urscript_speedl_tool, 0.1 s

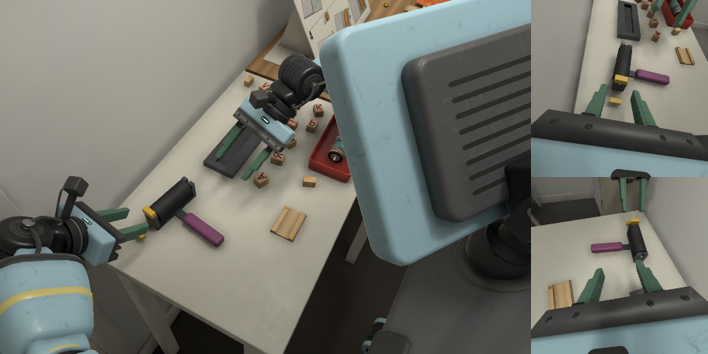R -33 600 495, -59 66 -47, -77 -26 59, 56. L -217 637 380, 46 64 62, 80 1 -60, 42. Base. Camera 705, 4 79 61, 100 -5 0

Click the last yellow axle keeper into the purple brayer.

speedl(in_tool([0.000, 0.000, 0.000, 0.00, 0.00, 0.00]), a=5) # right
rq_move(125) # right
speedl(in_tool([-0.003, -0.001, -0.007, 0.00, 0.00, 0.00]), a=5) # left
rq_move(158) # left
set_base([0.000, 0.000, 0.00])
